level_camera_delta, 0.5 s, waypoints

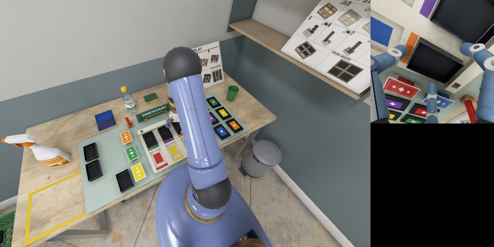R -41 720 510, 2 100 1, -48 0 88, 90, tips 0 -51 146, 49 28 147, -44 25 147. Base. Camera 780, 0 81 59, 100 0 0

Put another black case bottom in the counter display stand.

R336498399499498500497i496498500m500500500 B500500500
